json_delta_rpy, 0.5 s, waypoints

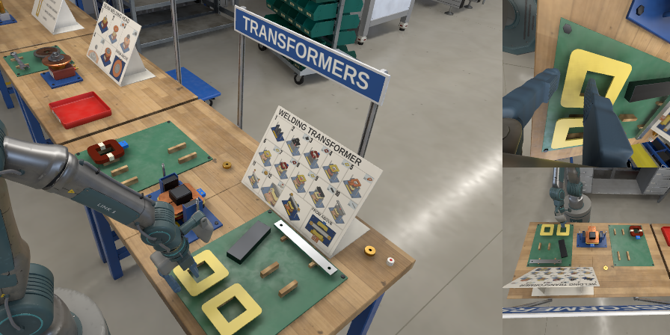R 402 -81 40, 29 1 -96, 96 5 29, 44. Base. Camera 124 -666 929, 48 61 -63, 81 -59 4

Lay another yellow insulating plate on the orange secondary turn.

{"arm": {"position": {"x": -3.5, "y": 0.1, "z": -9.5}, "rotation": {"roll": 0.1, "pitch": 0.0, "yaw": 0.4}, "grip": 0.04}, "base": {"forward": 0.0, "left": -0.1, "turn_left": 0.0}}
